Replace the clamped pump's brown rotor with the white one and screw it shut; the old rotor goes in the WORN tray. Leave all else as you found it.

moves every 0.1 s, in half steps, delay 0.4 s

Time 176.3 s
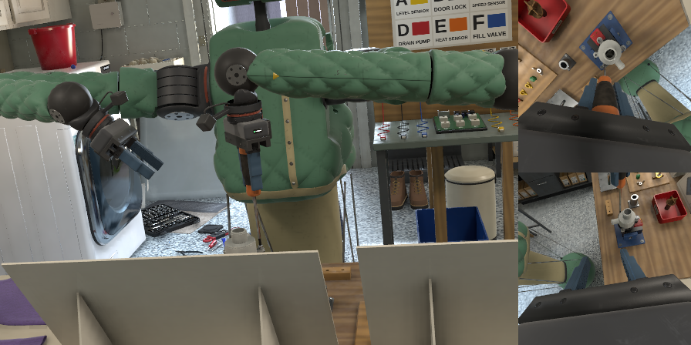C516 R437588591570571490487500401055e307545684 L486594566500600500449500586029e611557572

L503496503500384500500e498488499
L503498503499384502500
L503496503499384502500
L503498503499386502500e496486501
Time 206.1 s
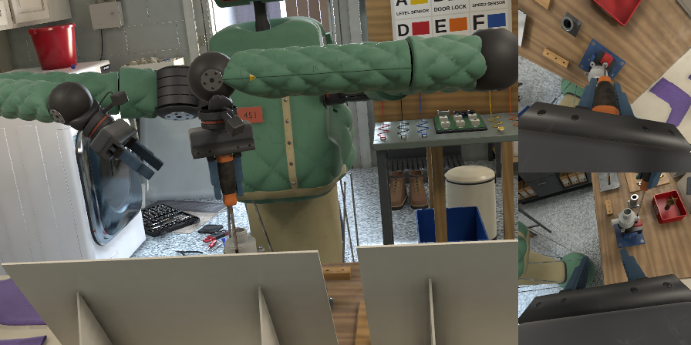C516 R437588591570571490487500401055e307545684 L475594554500600500402500482029e600547570

L504502501498614499500
L504502501498616499500e489520494
L502500501499614497500
L502500501499616497500
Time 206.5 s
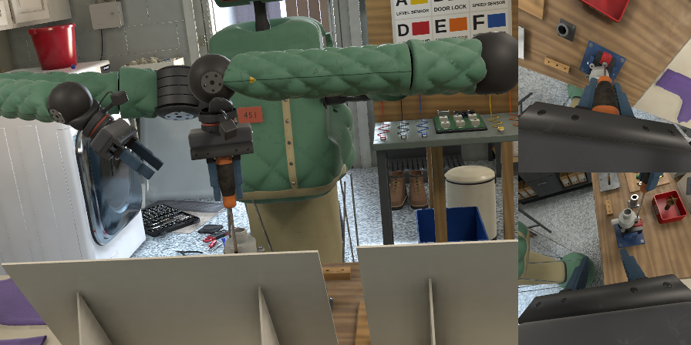C516 R437588591570571490487500401055e307545684 L475595554499600500400499506029e600548569

L504500501498616499500e489520494
L504500501500616500500
L504500501498616499500
L502500501498616499500e491518495
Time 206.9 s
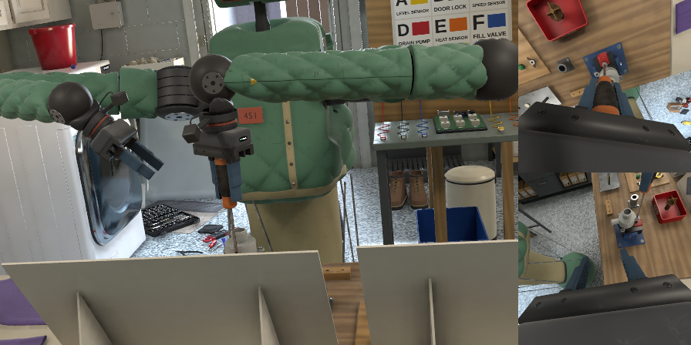C516 R437588591570571490487500401055e307545684 L475595554499600500435500576029e600551569

L502500501498616499500
L502500501498616499500
L502500501498614499500e489512496
L504500501498614499500
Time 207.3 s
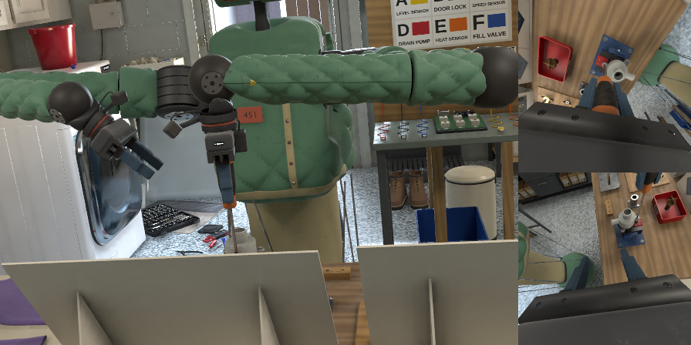C516 R437588591570571490487500401055e307545684 L475595554499600500520500598029e600555568

L503500503498614499500
L503500503498612499500e493518496
L502500501498616499500
L504500501498614499500e489510496
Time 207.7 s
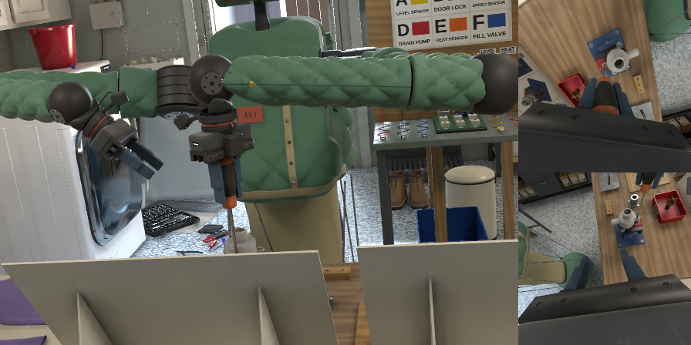C516 R437588591570571490487500401055e307545684 L475595554500600500580500561029e599557568

L504500501498612499500
L504496501498614499500
L502492501498610499500e489506496
L501492503498550499500
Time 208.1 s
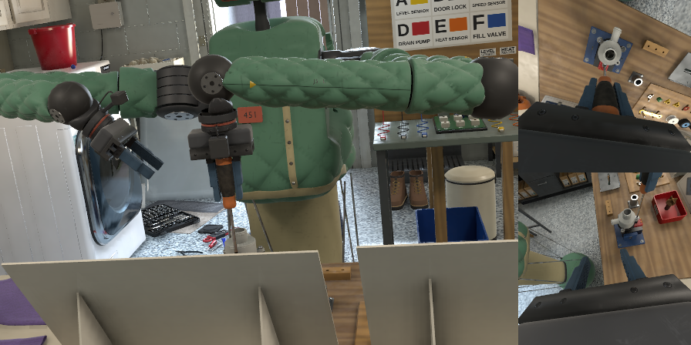C516 R437588591570571490487500401055e307545684 L475595554500600500599500484029e599559568

L503492503498464499500
L503494503498406499500
L502496501500386500500e494494498
L501496503500386500500
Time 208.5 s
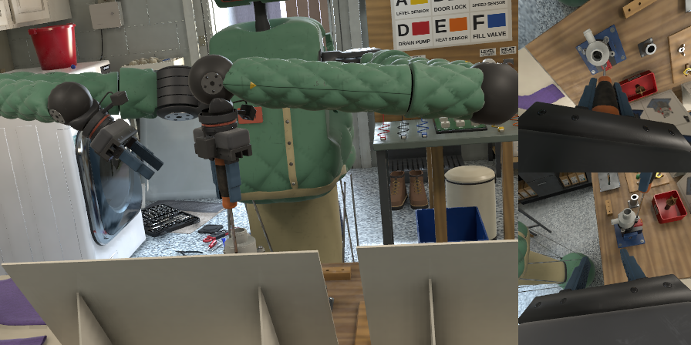C516 R437588591570571490487500401055e307545684 L475595554499600500558501418029e599561568

L501496503500386500500
L501496503499386502500e496496499
L502496501499384502500
L504496501500384500500e498492499
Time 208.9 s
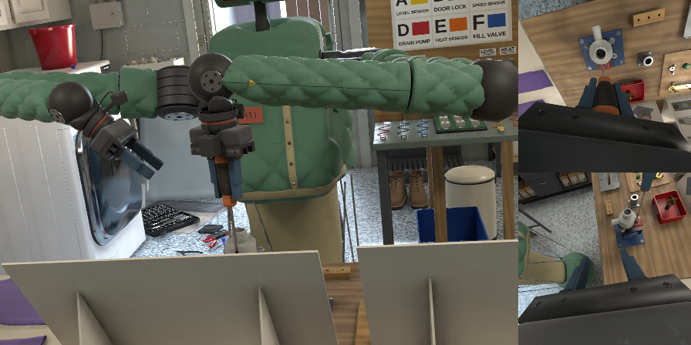C516 R437588591570571490487500401055e307545684 L475594554500600499588500452029e599559568

L503498503502386501500
L503496503500386500500e496492499
L502496501500388500500
L502496501500386500500e492486499
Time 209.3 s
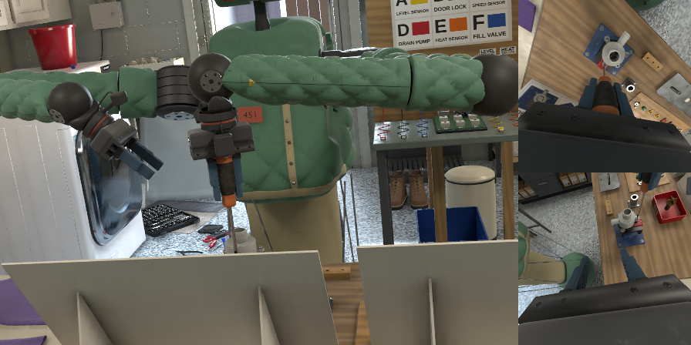C516 R437588591570571490487500401055e307545684 L475594553500600499595501531029e599557568

L504498501500384500500
L504496501499386502500
L503496503499386502500e498492499
L503498503500384500500
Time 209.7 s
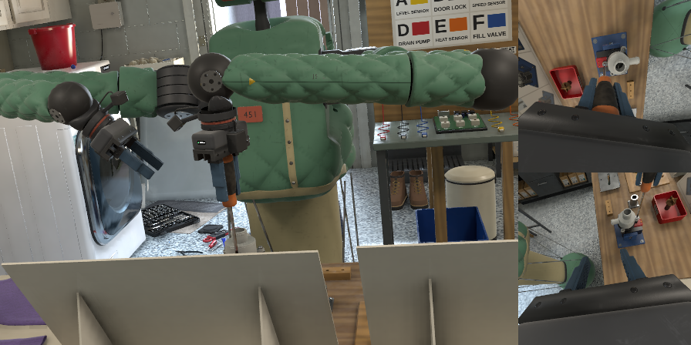C516 R437588591570571490487500401055e307545684 L475594554500600500544500590029e599555568

L503496503500386500500e492484499
L501498503500386500500
L504496501500386500500
L504496501499386502500e498492499
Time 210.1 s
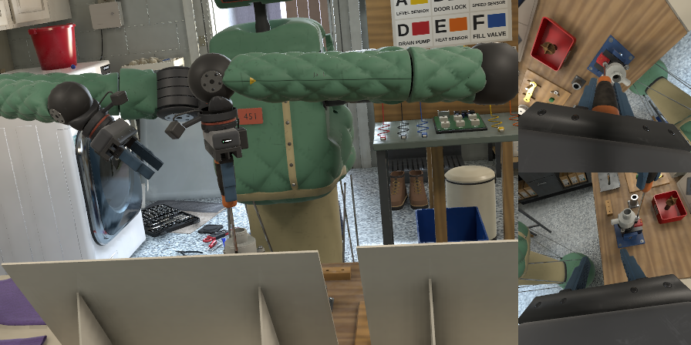C516 R437588591570571490487500401055e307546684 L475594554500600500465500594029e600552569

L503496503499388502500
L503496503500386500500e492484499
L501498503500384500500
L501496503500386500500
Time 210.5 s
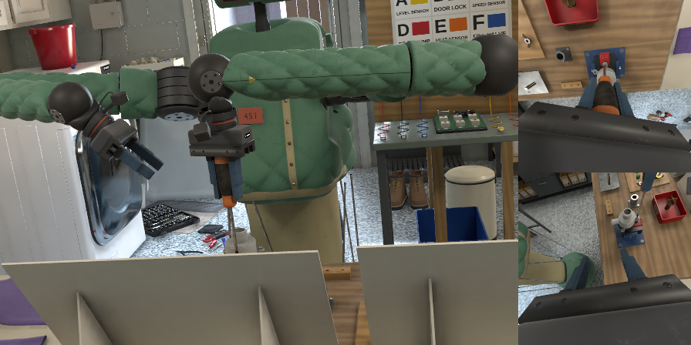C516 R437588591570571490487500401055e307546684 L475594554500600500408500538029e600549569

L501496503499386502500e496488501
L503498503499402502500
L504502501500444500500
L503504503
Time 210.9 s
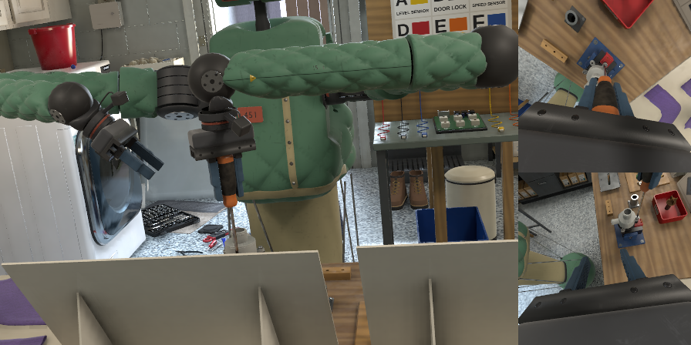C516 R437588591570571490487500401055e307545684 L475594554500600500408500460029e600545570

hold
L504502501
hold
L504502501
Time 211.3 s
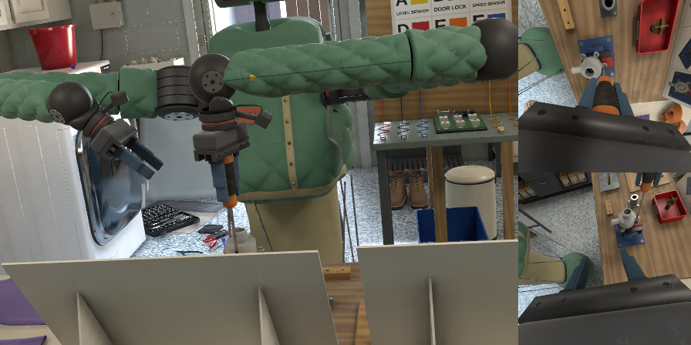C516 R437588591570571490487500401055e307545684 L475595554500600500451499413029e601542571

L504502501498518499500
L504502501498558499500e491512495
L504502501498596499500
L504502501499612497500
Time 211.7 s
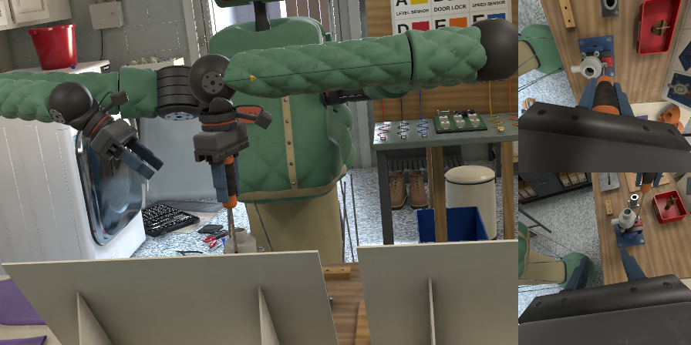C516 R437588591570571490487500401055e307545684 L475595554499600500451500413029e601543571

L502500501499614497500e490522493
L502500501501616498500
L504500501498616499500
L504500501498616499500e489520494
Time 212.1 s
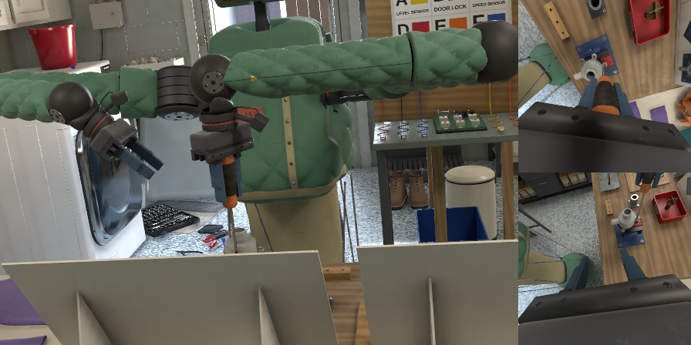C516 R437588591570571490487500401055e307545684 L475595554499600500424499435029e601544570

L504500501498616499500
L502500501498614499500
L502500501498614499500e487518494
L502500501498616499500
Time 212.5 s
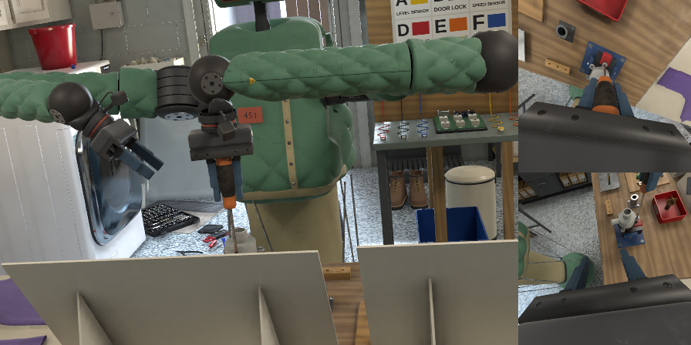C516 R437588591570571490487500401055e307545684 L475595554500600500400500510029e600548569

L504500501498616499500
L504500501498616499500e491520495
L502500501498616499500
L502500501498614499500
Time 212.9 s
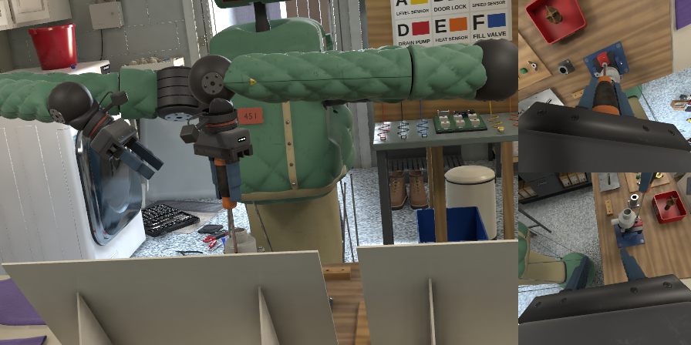C516 R437588591570571490487500401055e307546684 L475595554499600500438500579029e600551569

L502500501498616499500e491518495
L502500501498616499500
L502500501498614499500
L502500501498616499500e489512496
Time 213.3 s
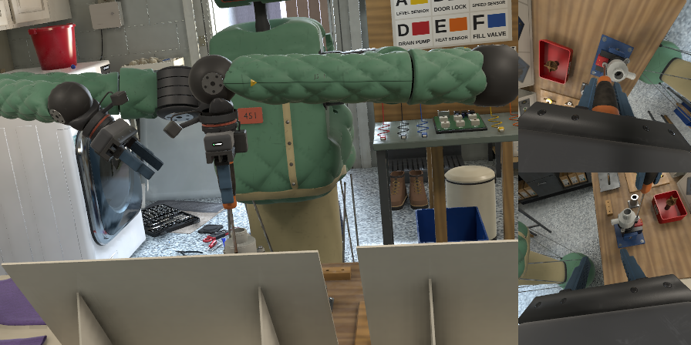C516 R437588591570571490487500401055e307545684 L475595554499600500515500599029e600554569

L502500501498614499500
L503500503498614499500
L503500503498612499500e493518496
L504500501498616499500
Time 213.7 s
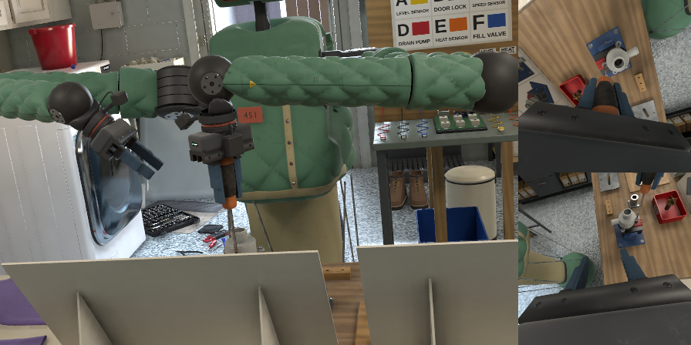C516 R437588591570571490487500401055e307545684 L475595554500600500582500557029e599557568

L504498501498614499500e490510497
Re503502490 L503496503498616499500
L501492503498606499500
L502492501498532499500
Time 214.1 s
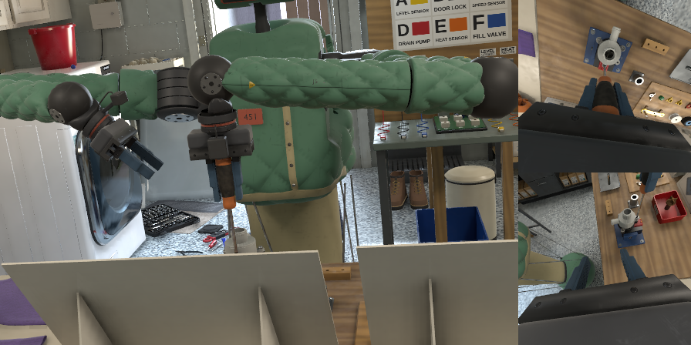C516 R437588591570571490487500401055e307546684 L475595554500600500598500480029e599559568

L501496503500448500500
L504496501500398500500e494498498
L501496503500386500500
L502494501500386500500e496492499
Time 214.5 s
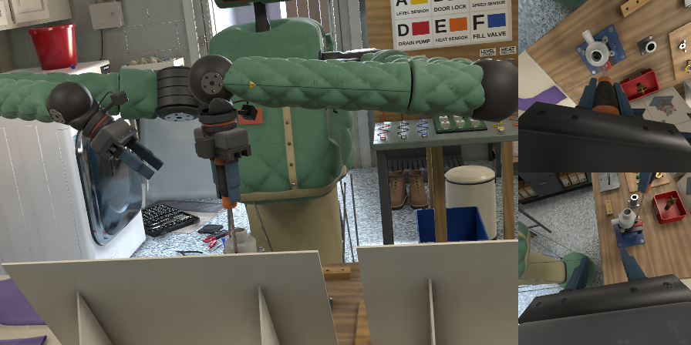C516 R437587591570571490487500401055e307545684 L475595554500600500555500417029e599560568

L501496503500386500500
L504496501500384500500e498492499
L503498503500384500500
L504496501500384500500e498492499
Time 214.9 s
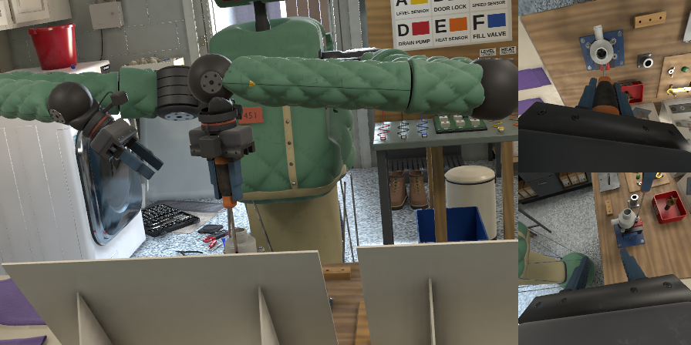C516 R437588591570571490487500401055e307545684 L475595554500600500590500456029e599559568

L501496503500386500500
L502496501500386500500e498492499
L502498501500386500500
L504496501500386500500e494486500
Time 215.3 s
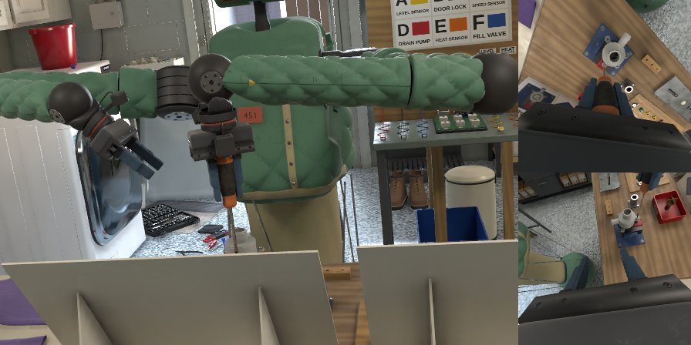C516 R437588591570571490487500401055e307545684 L475594554500600500594500535029e599557568

L503496503500386500500
L503496503499384502500
L503496503499386502500e498494499
L504496501500386500500
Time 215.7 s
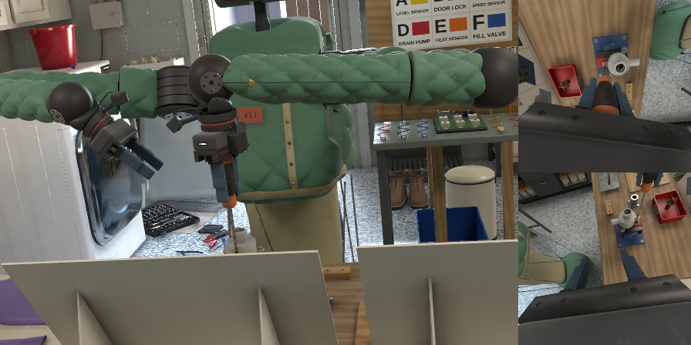C516 R437588591570571490487500401055e307545684 L475595553500600500539500592029e600554568

L503496503500384500500e490484499
L501498503500386500500
L501496503500386500500
L503496503500384500500e492488499
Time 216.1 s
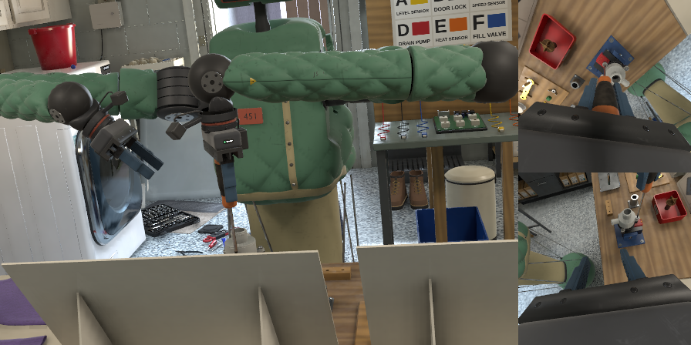C516 R437588591570571490487500401055e307545684 L475595554499600500461500592029e600551569

L503496503499388502500
L504496501499386502500
L503498503500386500500e492486499
L501496503500386500500
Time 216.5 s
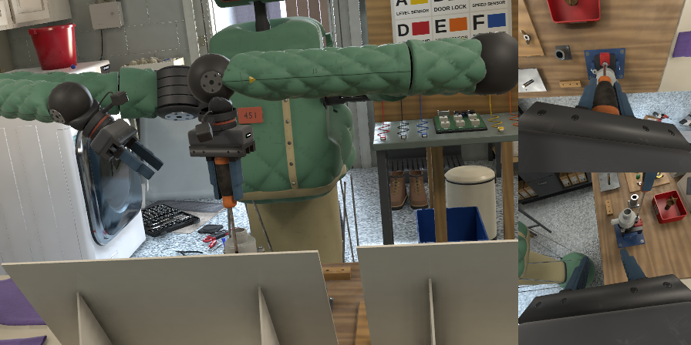C516 R437588591570571490487500401055e307545684 L475595554500600500406500535029e600548569

L501496503500384500500
L501500503499436502500
L504502501499520502500e497510497
L504504501500586500500
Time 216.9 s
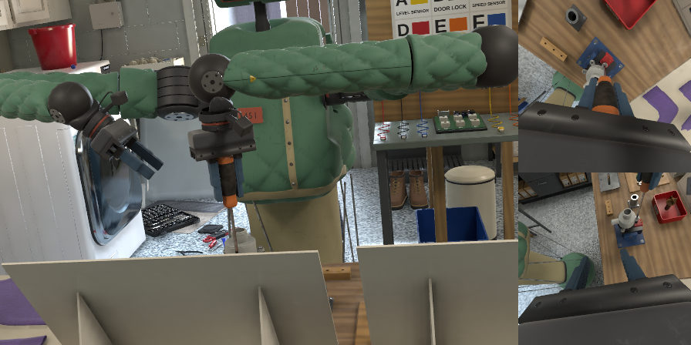C516 R437588591570571490487500401055e307545684 L475595554500600500410500457029e601544570

L504502501500612500500
L504500501498614499500e492524493
L504500501498614499500
L502500501499616497500
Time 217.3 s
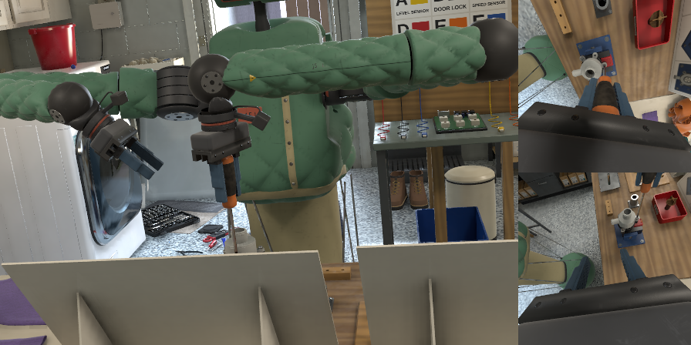C516 R437588591570571490487500401055e307545684 L475595554499600500435499424029e601543571

L502500501499616497500e485518493
L504500501498614499500
L504500501498614499500
L504500501498616499500e487518494
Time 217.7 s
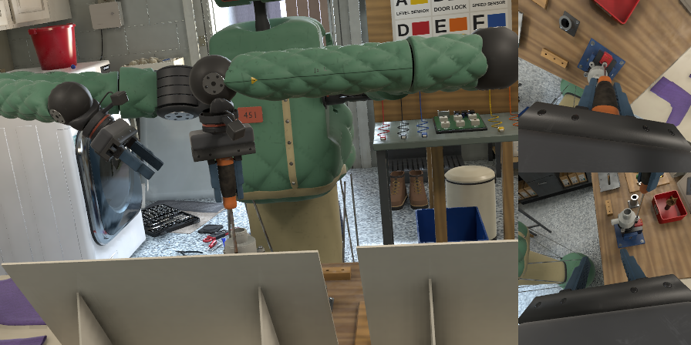C516 R437588591570571490487500401055e307545684 L475595554499600500400499493029e601547570

L502500501498614499500
L502500501498612499500
L502500501498612499500e489520494
L502500501498616499500
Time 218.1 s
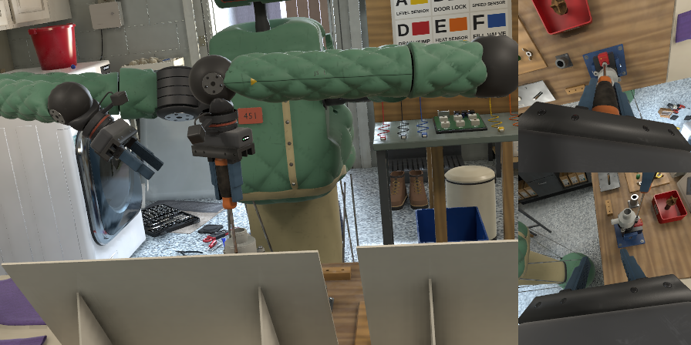C516 R437588591570571490487500401055e307545684 L475595554499600500435500576029e600551569

L502500501498614499500
L502500501498612499500e493516496
L502500501498612499500
L504500501498614499500
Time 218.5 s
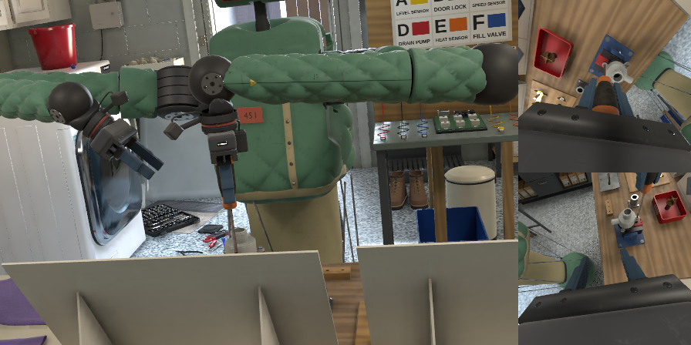C516 R437588591570571490487500401055e307545684 L475595554499600500500500600029e600553569

L504500501498616499500e493518496
L502500501498614499500
L501500503498614499500e489510496
L501500503498612499500
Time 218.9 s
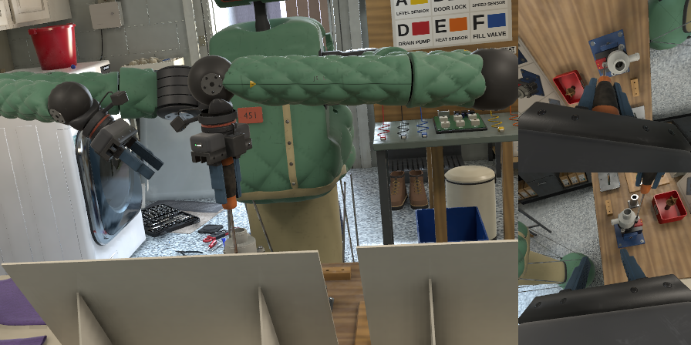C516 R437588591570571490487500401055e307545684 L475595554500600500571500570029e600555568

L503500503498614499500
L504500501498614499500e495516496
L504500501500614500500
L504500501500604500500
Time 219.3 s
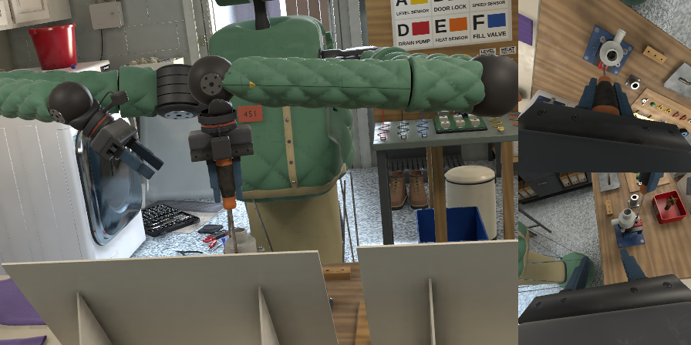C516 R437588591570571490487500401055e307545684 L475595554500600500600500496029e599558568

L503500503498564499500
L501500503498524499500
hold
hold
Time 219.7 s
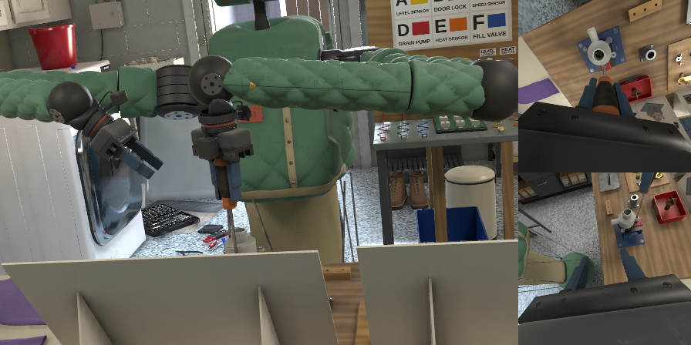C516 R437587591570571490487500401055e307544683 L475595554499600500566501425029e599560568

L504496501e496498499
L504492501500492500500e496494499
L501492503500454500500e494494498
L501492503499414497500e492490498
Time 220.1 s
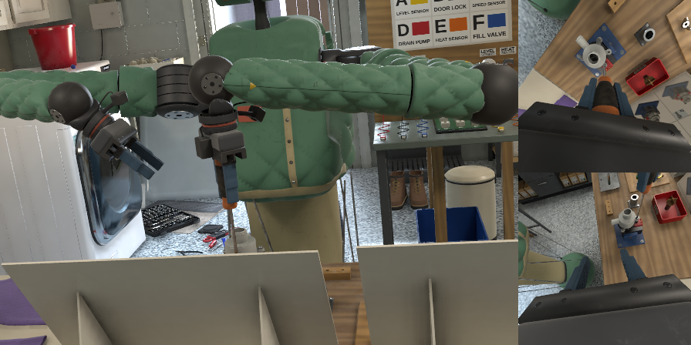C516 R437588591570571490487500401055e307544684 L475595554499600500542500409029e599561568

L501494503498390499500e494494498
L501494503500386500500
L503496503500388500500e496494499
L504498501500386500500
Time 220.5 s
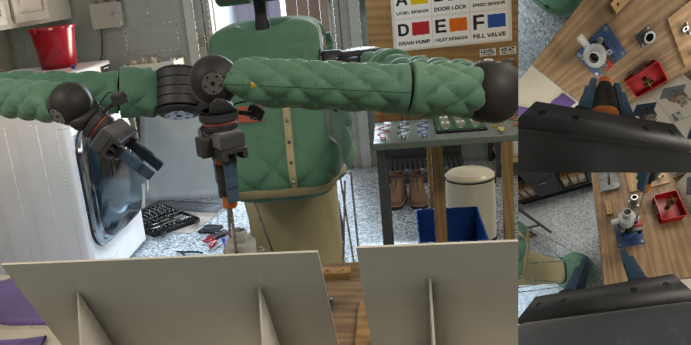C516 R437588591570571490487500401055e307545684 L475595554499600500552501415029e599560568

L504496501500384500500e498492499
L502496501500386500500
L501496503500386500500e496492499
L501498503500384500500
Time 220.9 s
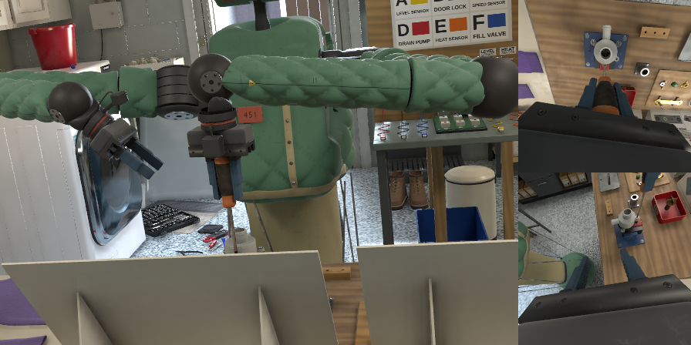C516 R437588591570571490487500401055e307545684 L475595554500600500597500476029e599558568

L504496501500386500500e498490499
L504496501499386502500
L504496501499388502500e496488501
L503498503500388500500
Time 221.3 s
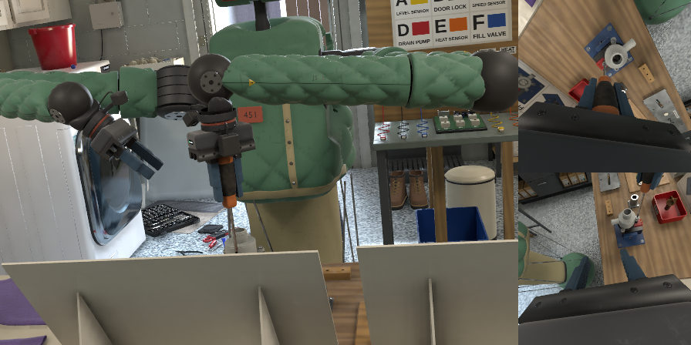C516 R437588591570571490487500401055e307545684 L475595554500600500584500555029e599555568

L503496503500386500500
L503496503500386500500e496492499
L503496503499384502500
L503496503500388500500e492484499
